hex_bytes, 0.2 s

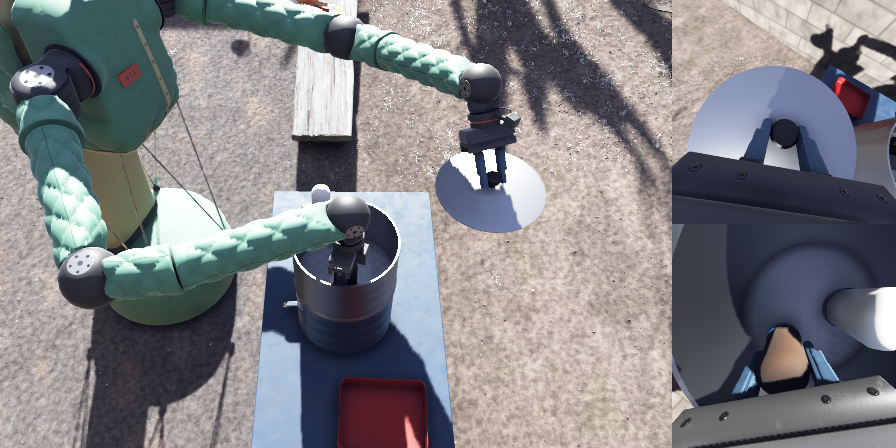R 20 1201 776, -1 100 0, 31 0 95, 52. L 343 1070 937, 19 78 -59, -95 0 -32, 33. Base. Camera 2144, 0 80 61, 100 0 0

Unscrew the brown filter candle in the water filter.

8008008008008008096C0800800800800800800CE2800800800
